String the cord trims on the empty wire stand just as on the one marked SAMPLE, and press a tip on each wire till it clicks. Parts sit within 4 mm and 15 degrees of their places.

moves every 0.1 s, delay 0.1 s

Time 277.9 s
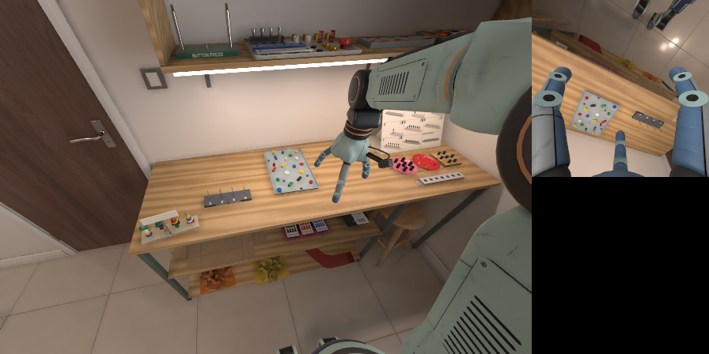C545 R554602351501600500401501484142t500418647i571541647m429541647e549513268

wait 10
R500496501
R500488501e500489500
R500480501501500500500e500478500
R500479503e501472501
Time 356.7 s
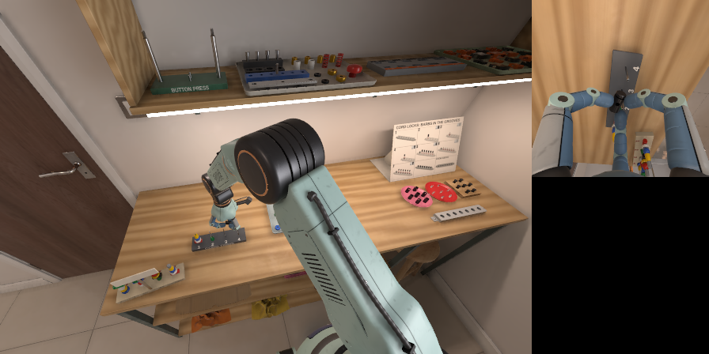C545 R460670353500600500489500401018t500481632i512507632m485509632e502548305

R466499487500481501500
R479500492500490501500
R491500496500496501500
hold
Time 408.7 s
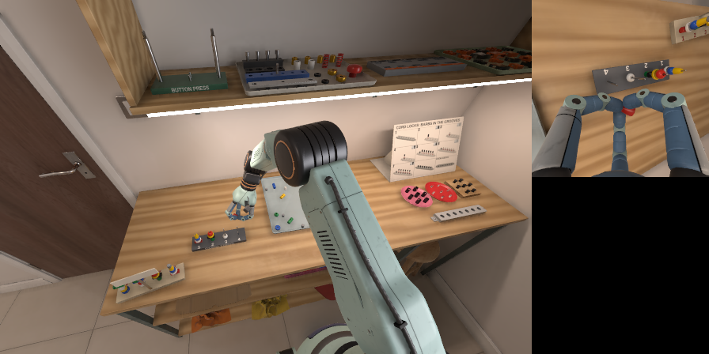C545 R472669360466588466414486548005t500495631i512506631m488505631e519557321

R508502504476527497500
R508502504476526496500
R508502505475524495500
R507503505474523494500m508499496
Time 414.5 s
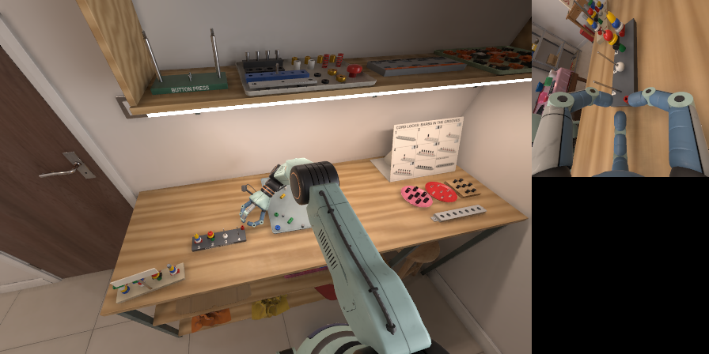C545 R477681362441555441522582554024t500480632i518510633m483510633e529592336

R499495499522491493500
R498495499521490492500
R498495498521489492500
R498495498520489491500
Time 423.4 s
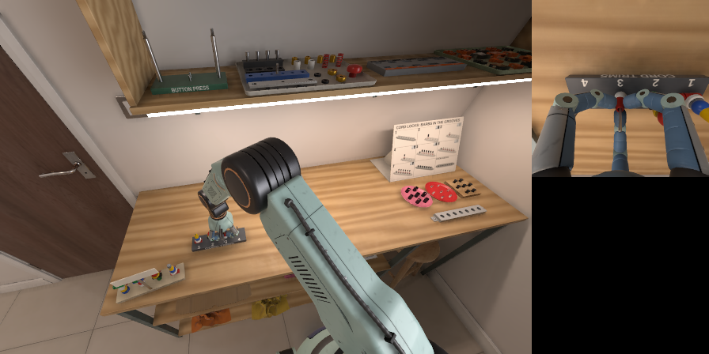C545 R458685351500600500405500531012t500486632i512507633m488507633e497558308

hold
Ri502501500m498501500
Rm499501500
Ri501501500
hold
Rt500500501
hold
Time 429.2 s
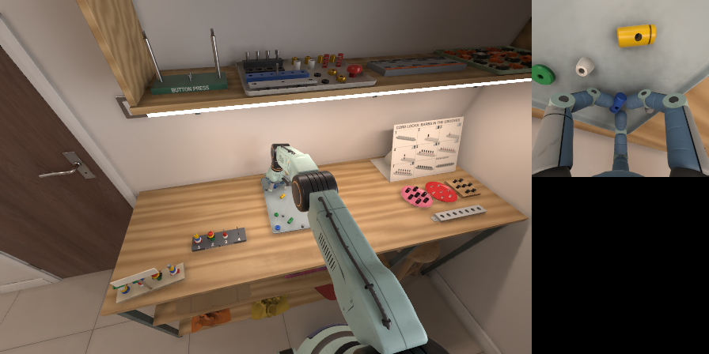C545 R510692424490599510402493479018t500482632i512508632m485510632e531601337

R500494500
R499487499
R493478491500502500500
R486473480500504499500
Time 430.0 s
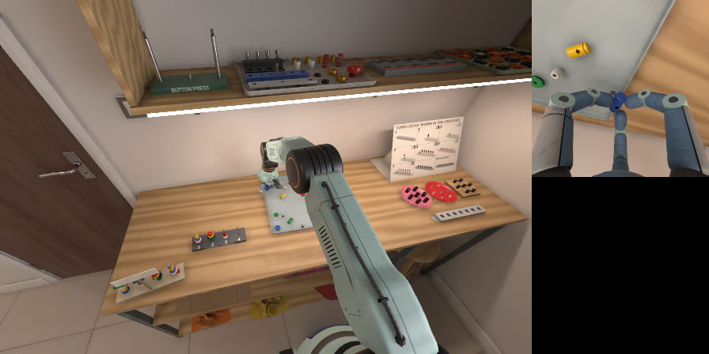C545 R501681411493599511400493495018t500481633i512508632m485509632e525576331

R469490457498531499500
R469490457498533499500
R468490457499534499500t500503498i500497499m501496499
R468490456500535499500
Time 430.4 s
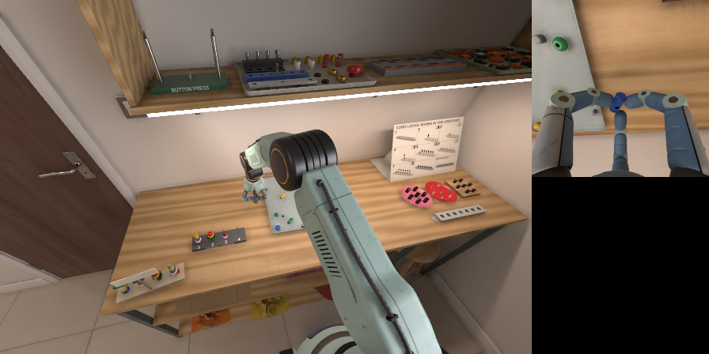C545 R485676391500599512411495545018t500481633i512508632m485509632e516562322

R468490456501536499500
R469491457501534499500
R468493457501532499500
R468495457502530499500
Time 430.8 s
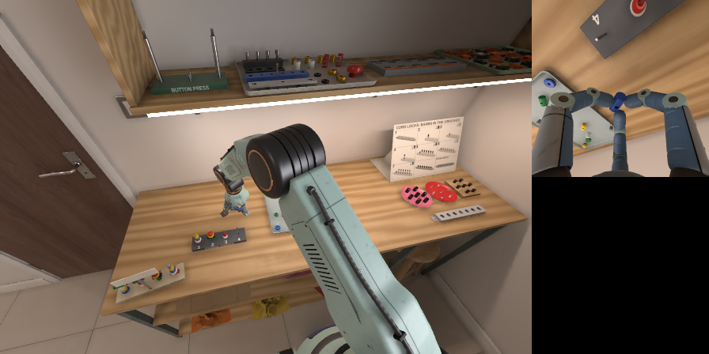C545 R473672374507599512439494579018t500481633i513507632m484508632e507553312

R470496460502525499500
R474498463501520500500
R481499474501513500500
R488499483501507500500
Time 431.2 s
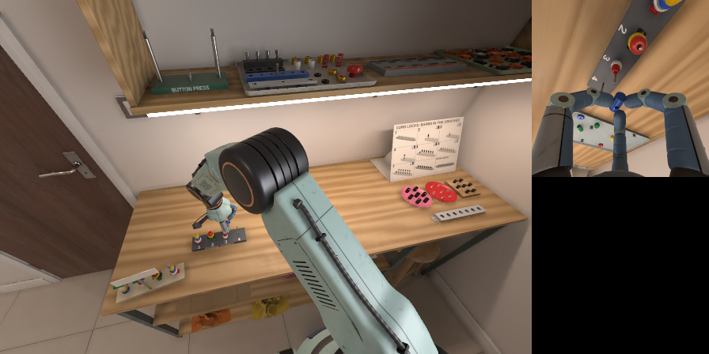C545 R460670356512598512475491596018t500481633i513507632m484508632e498550303

R495499492500503500500
hold
hold
hold
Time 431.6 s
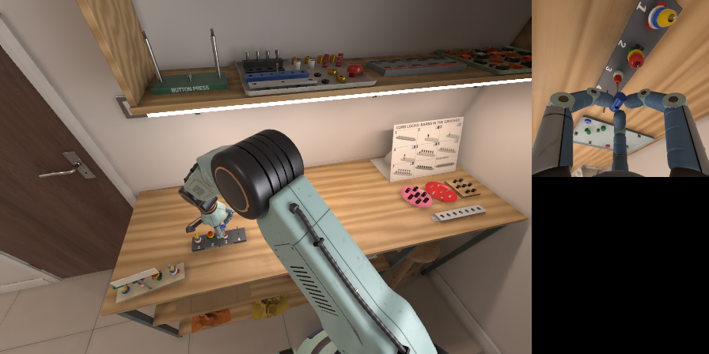C545 R457670352513598512479491597018t500481633i513507632m484508632e496550301

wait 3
R500501500
R500501500500502499500
R500502500500504498500
R500503501501506497500
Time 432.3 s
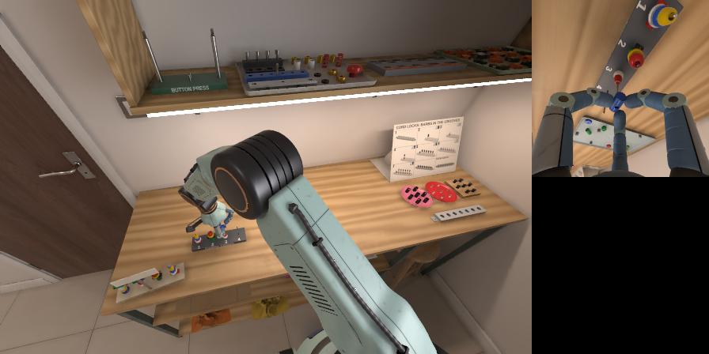C545 R457670353514598512481491598018t500481633i513507632m484508632e496550301

R500503501502506496500
R500503500501506496500
R501504500501505498500
R500504501501503499500
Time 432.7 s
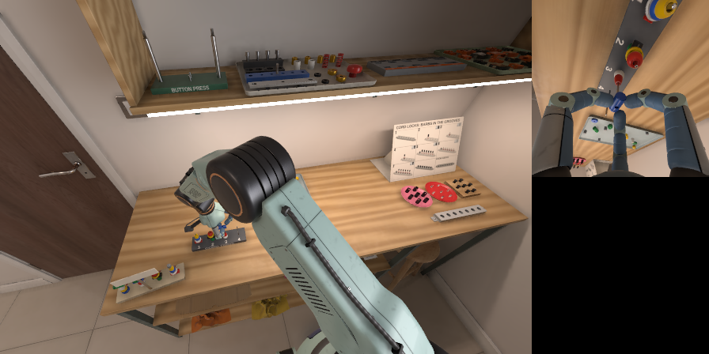C545 R458671353520597512489490599018t500481633i513507632m484508632e494553302

R500504500
R500504500
R500505500
R500505500
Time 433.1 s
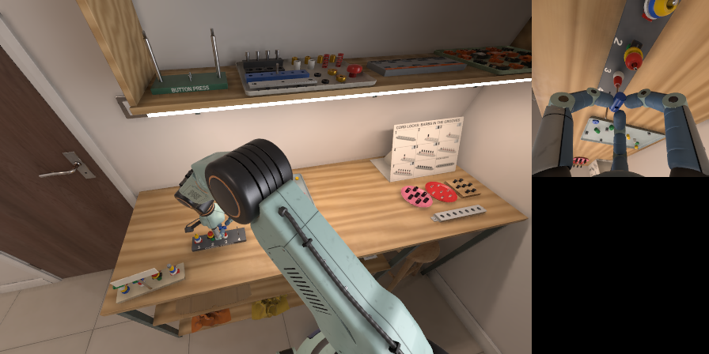C545 R458673353521597512491490599018t500481633i513507632m484508632e493554302

R500503500
R500501500
hold
hold
R500506500
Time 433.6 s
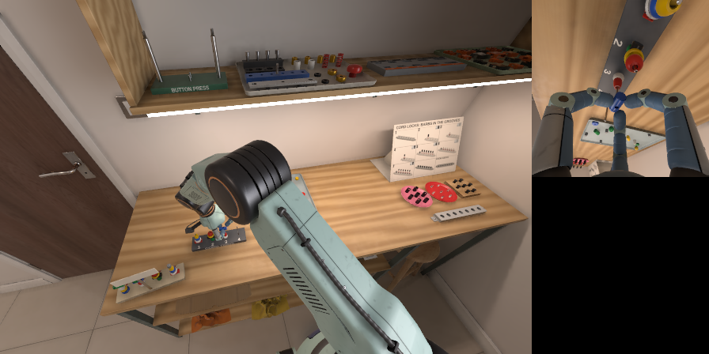C545 R458674353521597512491490599018t500481633i513507632m484508632e492555302

R500512500
R500515500
R500513500
R500508500
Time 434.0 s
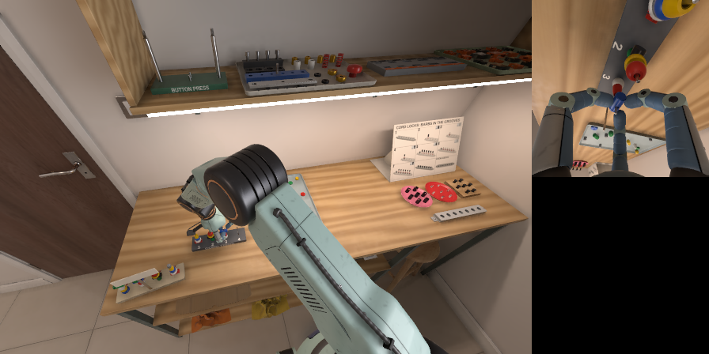C545 R458679353521597512491490599018t500481633i513507632m484508632e491558303

hold
hold
Ri500499500m502498499
Rt500501500m501499500
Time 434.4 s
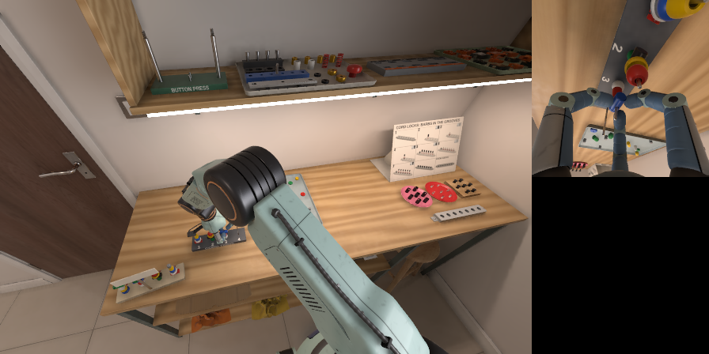C545 R458680353521597512491490599018t500481633i513507632m484508632e491559304

R500500500t500499500i501500500m499501500
Rt500497500i503501500m497502500
Rt500495500i505503500m495502500
Rt500495500i507504500m495503500
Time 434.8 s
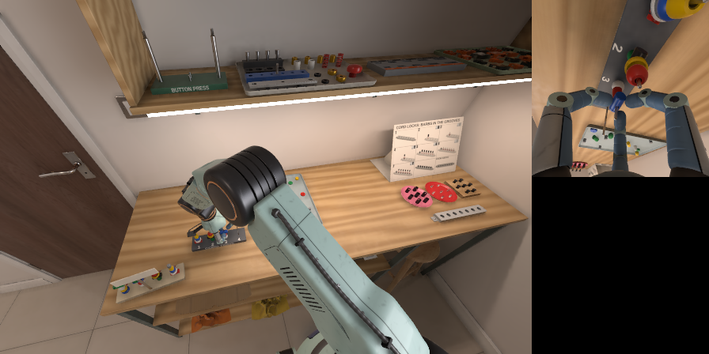C545 R458680353521597512491490599022t500479633i514508632m483509632e491559304

Rt500498500m497502500
hold
hold
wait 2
R500494500
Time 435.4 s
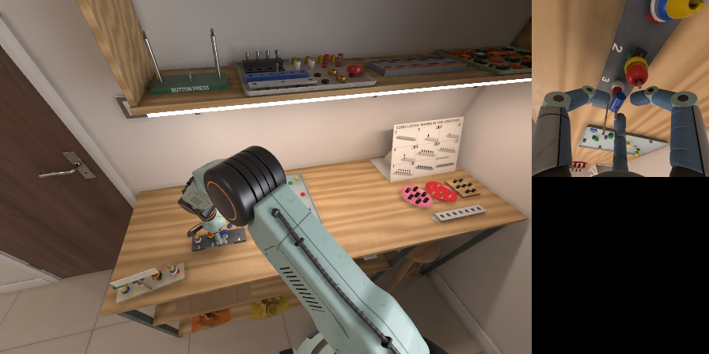C545 R458680353521597512491490599032t500476633i521512632m479511632e491559304

R501486501
R506476505
R512470512
R523481524499498500500
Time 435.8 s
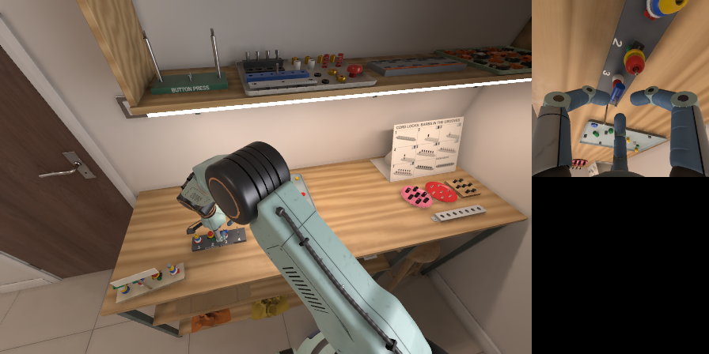C545 R459675354521597512491489599032t500476633i521512632m479511632e493555303

R532496534499496501500
R536504538499495502500
R537505538500493502500
R538506538500492502500
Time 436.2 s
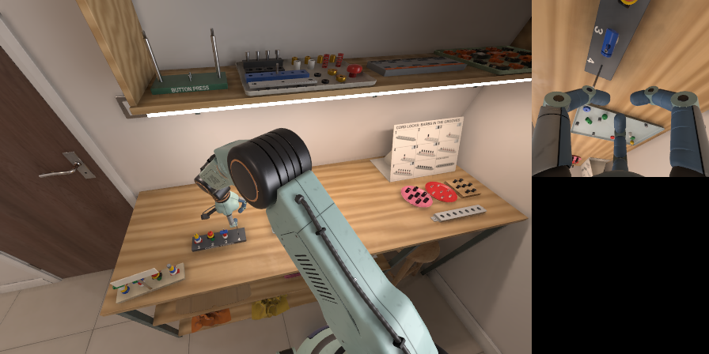C545 R471671366519598512486491599032t500476633i521512632m479511632e502553308

R537506538500491502500
R537506538500491503500
R537506538500490503500
R536505538501490502500
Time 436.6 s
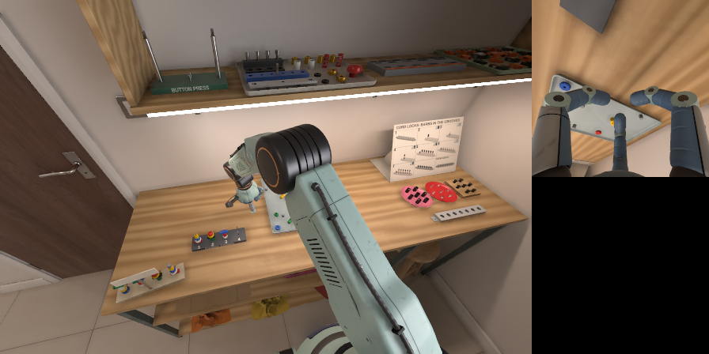C545 R487673383513598513474491596032t500476633i521512632m479511632e512556317

R536506537501490502500
R537506537501490503500
R537505538501490503500
R537505539501491502500
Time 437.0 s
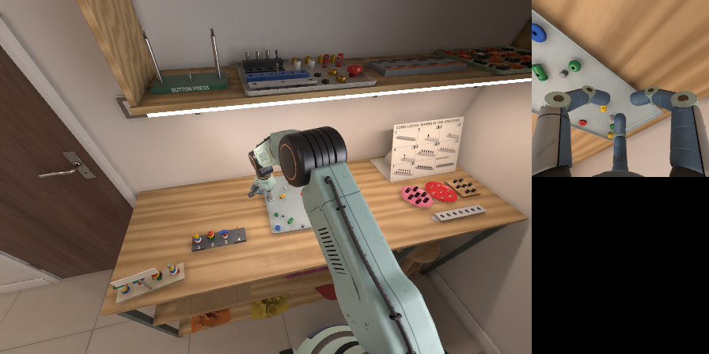C545 R503676399507599515460489591032t500476633i521512632m479511632e522561324

R536506537501491502500
R537507538501491502500
R536506537501492502500
R534505535502494502500
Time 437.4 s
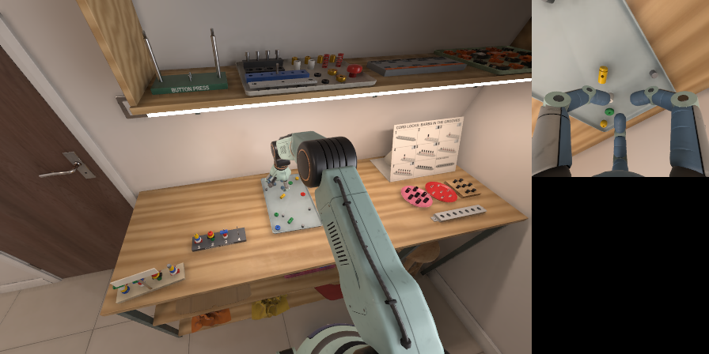C545 R519678415502599516448488585032t500476633i521512632m479511632e532572332

R530505531502495501500
R522504523501497501500
R513503514
R506501507501499500500
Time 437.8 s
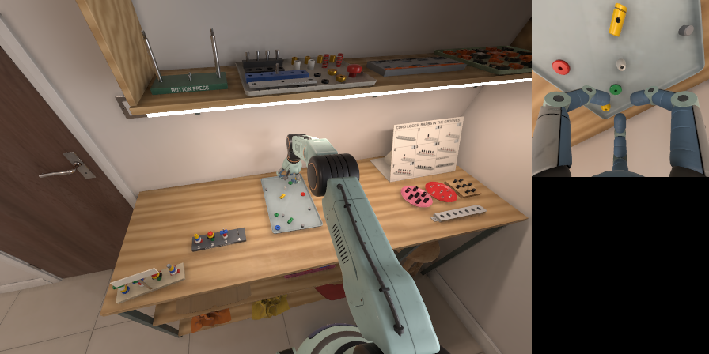C545 R532680428498599517442486580032t500476633i521512632m479511632e540587337

hold
hold
hold
hold
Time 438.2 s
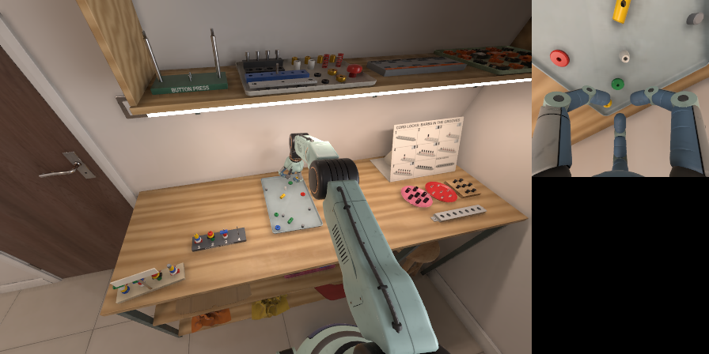C545 R534680430498598517442485580032t500476633i521512632m479511632e541590337

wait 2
R500504500
R500509500
R501515500
R501518500
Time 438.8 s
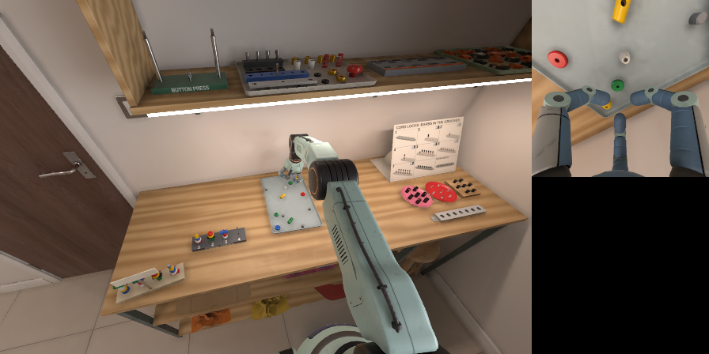C545 R533682430498598517442485580032t500476633i521512632m479511632e541591338

R500518500
R500517500
R500513500
R500511499
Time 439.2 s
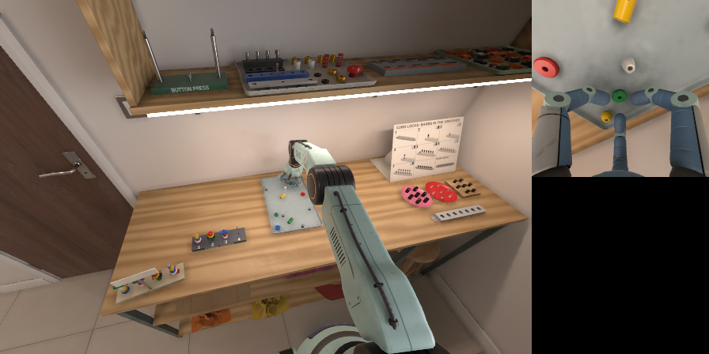C545 R534690430498598517442485580032t500476633i521512632m479511632e541597338

R500505500
hold
hold
Rt500506500i496498500m504498500
hold
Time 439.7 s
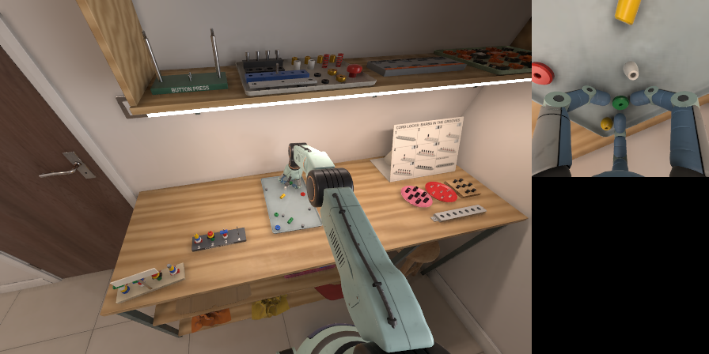C545 R534692430498598517442485580032t500476633i521512632m479511632e541599338

Ri496498500m504498500
Rt500503500i496498500m504498500
Rt500503500i496498500m504498500
Rt500503500i496498500m504498500
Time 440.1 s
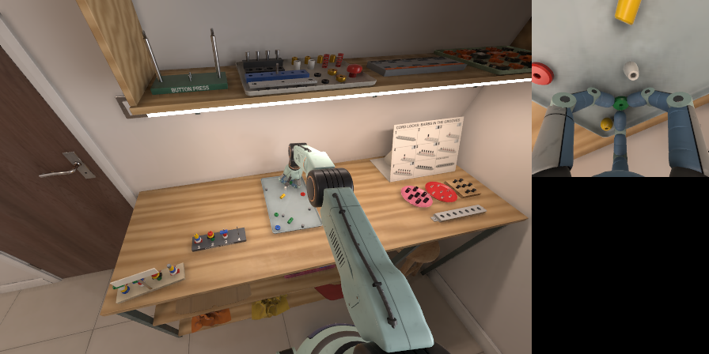C545 R534692430498598517442485580021t500482633i516509632m484509632e541599338

Rt500499500i499500500m501500500
Rt500501498i497498497m504498497
Rt500503497i494497496m506497495
Rt500504497m507497495
hold
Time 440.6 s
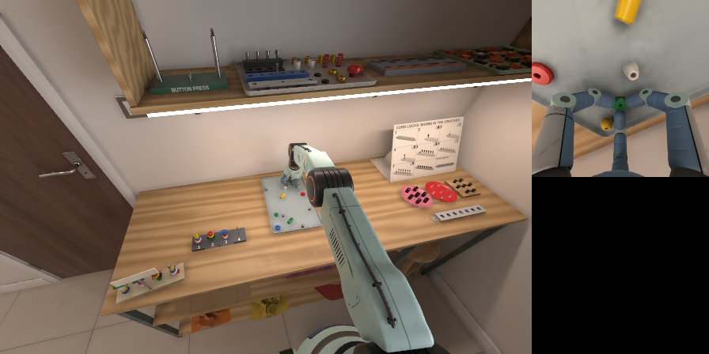C545 R534692430498598517442485580018t500483632i515508632m485508633e541599338

hold
R500494500i494497496
R499487499m506496496
R492478492
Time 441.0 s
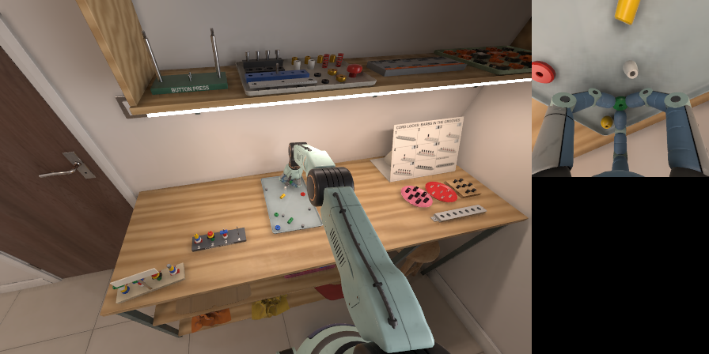C545 R534691430498598517442485580018t500483632i515508632m485509633e541598338

R484473483500499500500
R474478473500497500500
R468487465499495499500
R464492462499493499500
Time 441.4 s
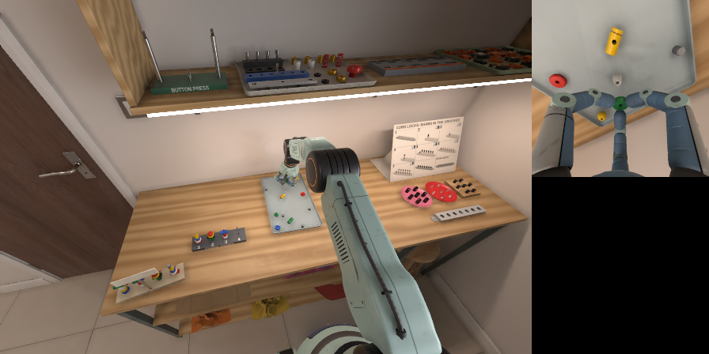C545 R527682423498598518440484578018t500483632i515508632m485508633e538581335

R464492462499492500500
R465492462499491500500
R465492463499490500500
R465492463499490500500
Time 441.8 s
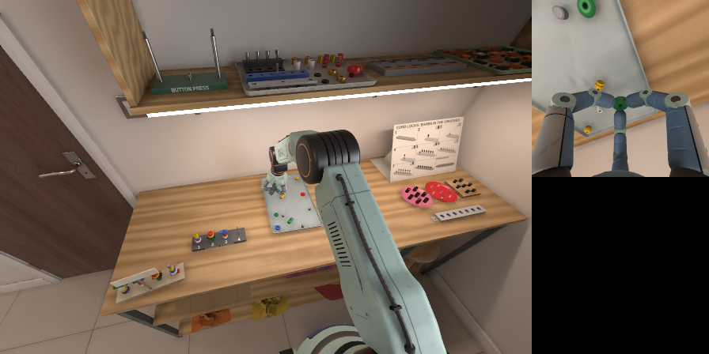C545 R509678405496598517430485569018t500483632i515508632m485508633e530565328

R465492463499489500500
R464492462499489500500
R464492462499489501500
R465492463499489501500
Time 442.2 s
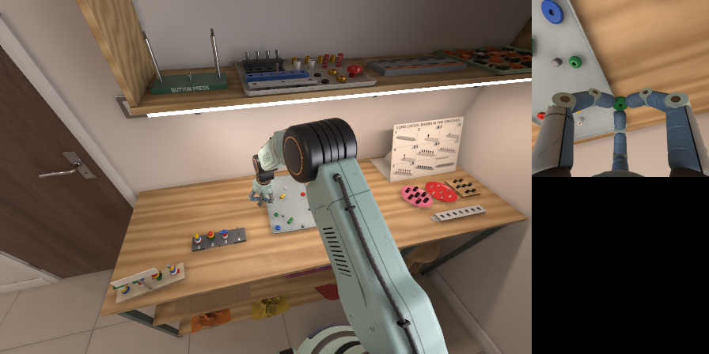C545 R494675389494598516419486557018t500483632i515508632m485508633e522555321

R464492462499489500500
R465492462499490500500
R464493462499490500500
R464495462500491501500
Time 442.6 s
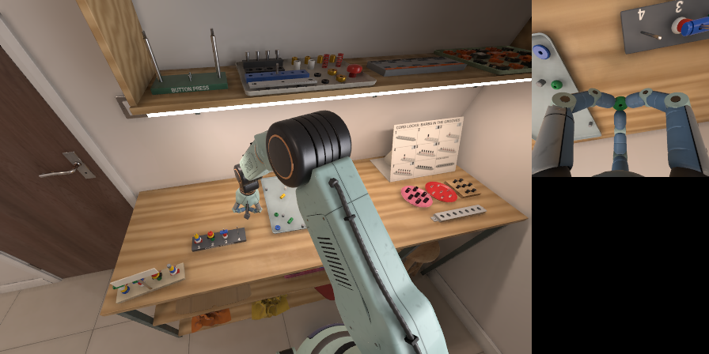C545 R478671372491599514411486544018t500483632i515508632m485508633e515547312

R465497463500492501500
R466498465500493500500
R469499468500494500500
R478499476499496500500
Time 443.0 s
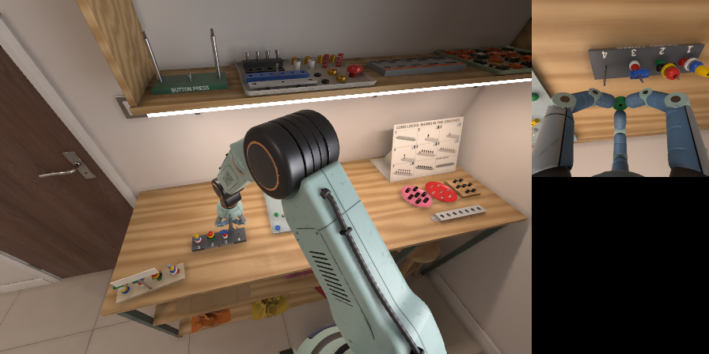C545 R463670357489598514407485533018t500483632i515508632m485508633e507544304

R487499486499498501500
R494500494
hold
hold
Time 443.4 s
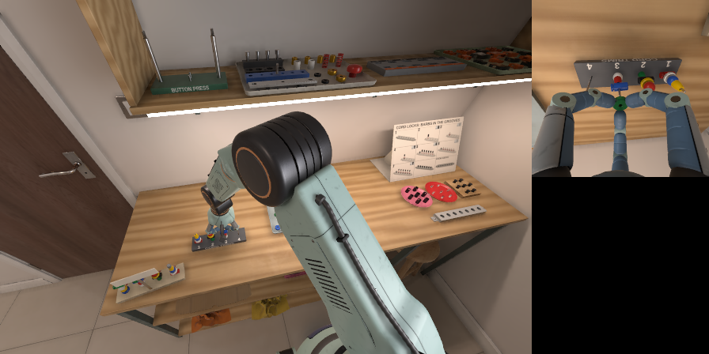C545 R458670351488598513406485531018t500483632i515508632m485508633e504543301

hold
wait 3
R500501500
R500503500
R500505500
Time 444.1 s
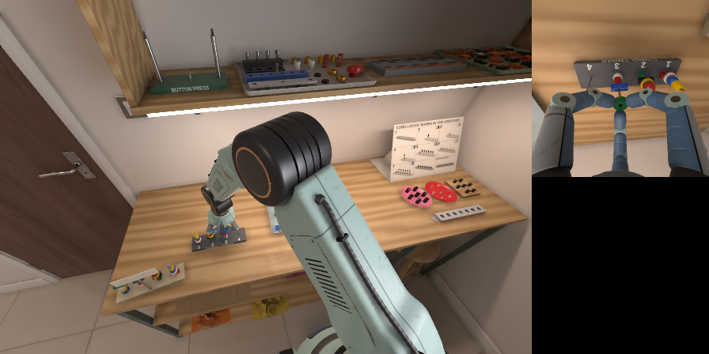C545 R458670351488598513406485531018t500483632i515508632m485508633e504543301

R499505500
R499505500
R500505500
R500506500
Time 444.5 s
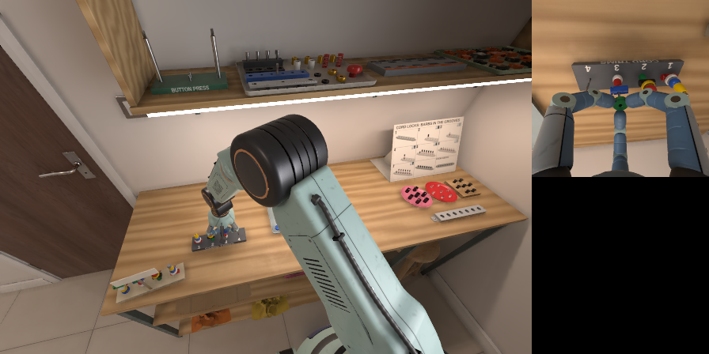C545 R457672351488598513406485531018t500483632i515508632m485508633e503544302

R500506500
R500505500
R500505500
R500505500
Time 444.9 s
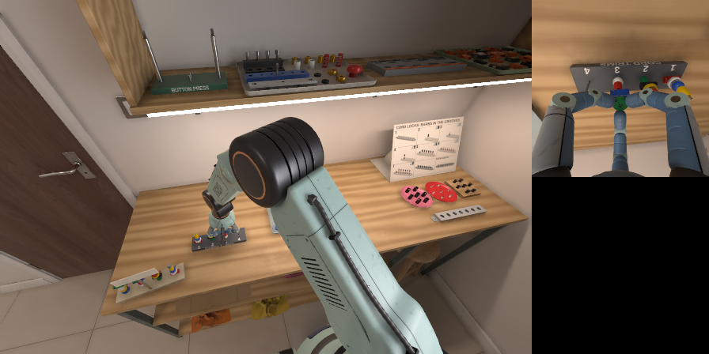C545 R457675351488598513406485531018t500483632i515508632m485508633e502546303

R500505500
R500504500
hold
hold
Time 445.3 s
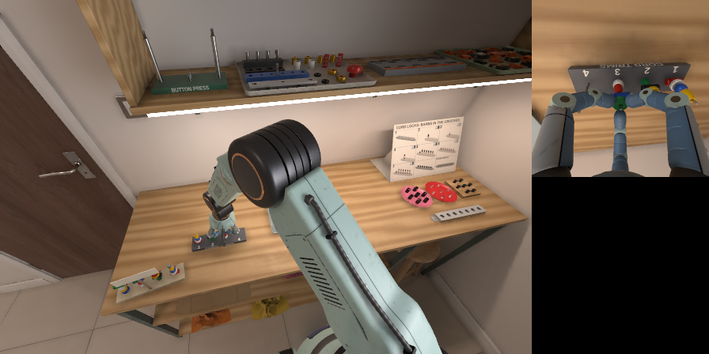C545 R457677351488598513406485531018t500483632i515508632m485508633e502547303

hold
Rt500502499i497499498m504498498
Rt500499500i499500500m501500500
Rt500498500i502501500m498501500
Rt500495500i504502500m496502500
Rt500496500
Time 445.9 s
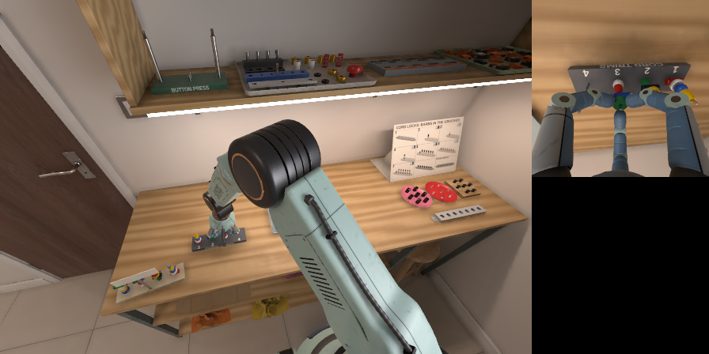C545 R457677351488598513406485531019t500482632i515509632m485509633e502547304

Ri503502500m497502500
hold
hold
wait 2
R501493500t500499501
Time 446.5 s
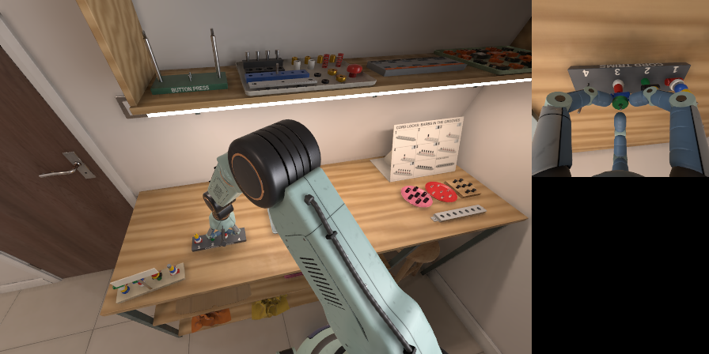C545 R457677351488598513406485531028t500478632i519511632m480511633e502547304

R504486501500499499500
R517483504
R531485507498498499500
R544493509496496499500
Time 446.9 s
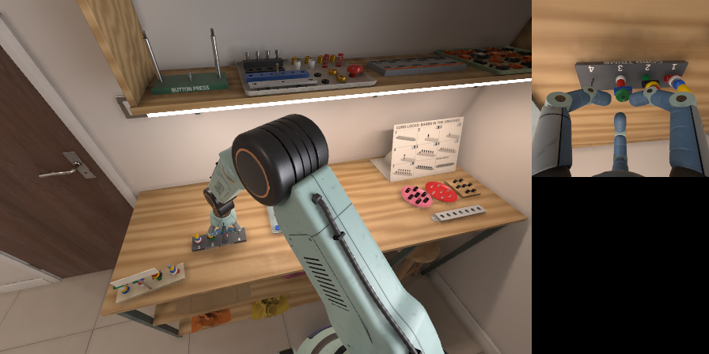C545 R461672352489599513406485530029t500477633i519511632m480511633e505543302

R551502511495495499500
R552509512495494498500
R552512512494492497500
R552513512494492498500
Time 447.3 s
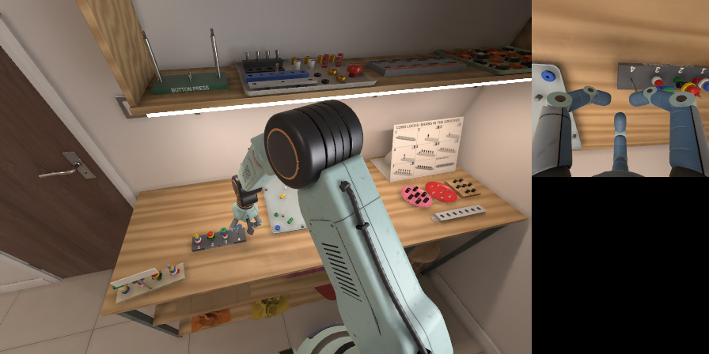C545 R481672356490599506404488524029t500477633i519511632m480511633e516541307

R552514512494493498500
R549514511494494498500
R544512510495495498500
R533509507497496499500
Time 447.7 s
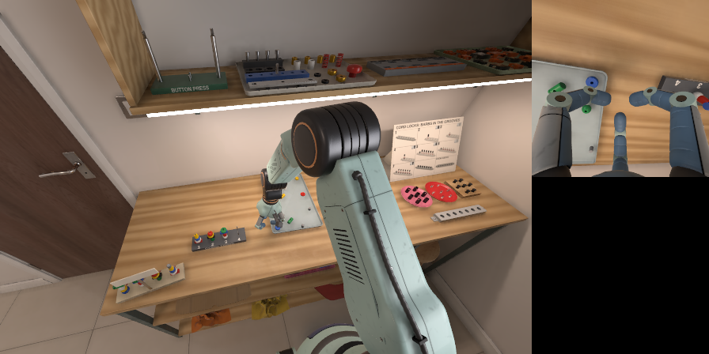C545 R503678360492600495401492514029t500477633i519511632m480511633e526545315

R520505504
R509503502
hold
hold
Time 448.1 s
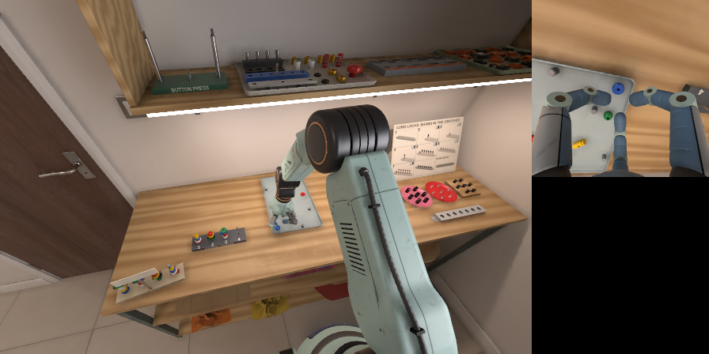C545 R513680362492599492401493511029t500477633i519511632m480511633e531547318

hold
hold
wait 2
R499504500
R499509500
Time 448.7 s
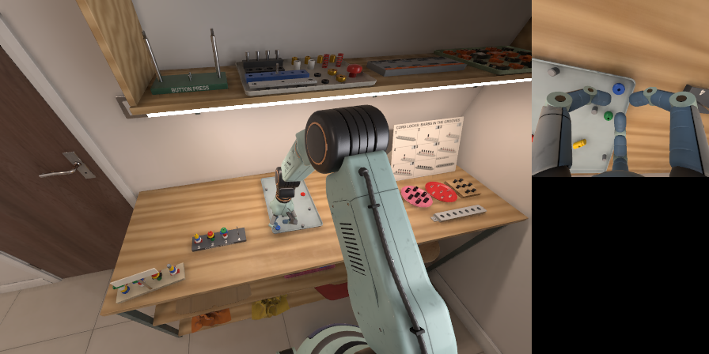C545 R513680362493599493401494511029t500477633i519511632m480511633e531547318

R499514500
R499517500
R500518500
R500516501
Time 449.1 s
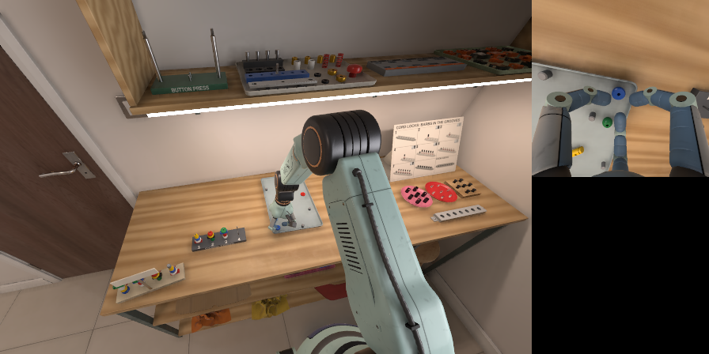C545 R513686362493599492401494511029t500477633i519511632m480511633e530551321

R500513500
R500510500
hold
hold
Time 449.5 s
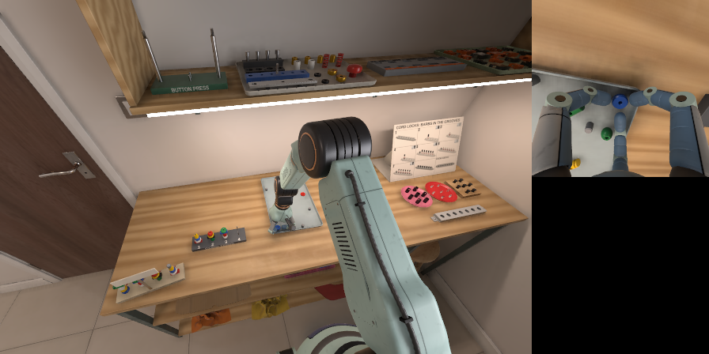C545 R513691363493599492401494511029t500477633i519511632m480511633e529555323

R500500500
hold
Rt500506500i496498501m505498500
hold
Ri496497500m505497500
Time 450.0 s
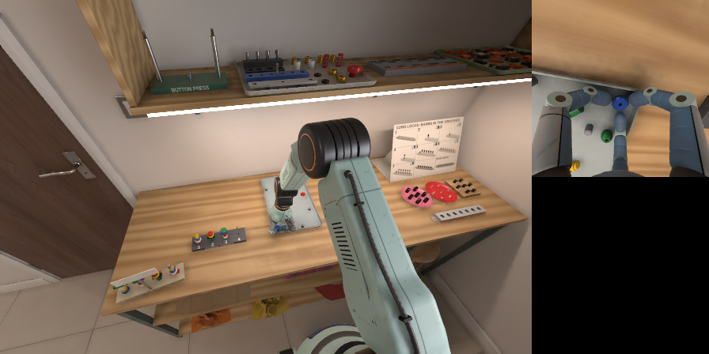C545 R513692363493599493401494511027t500479633i518511633m481511633e529556323

Rt500504500i495497500m505497500
Rt500504500i495497500m505497500
Rt500500498i498499498m502499498
Rt500502497i495497495m505497496
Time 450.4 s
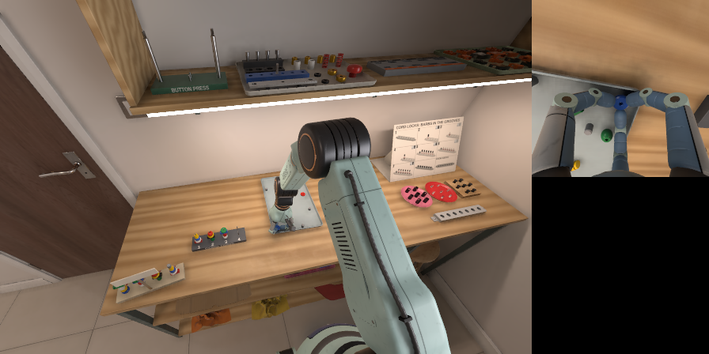C545 R513692363493599493401494511018t500484634i515509634m486508634e529555323

Rt500504496i492496493m507496494
Ri493496495m506496496
Rt500504498
hold
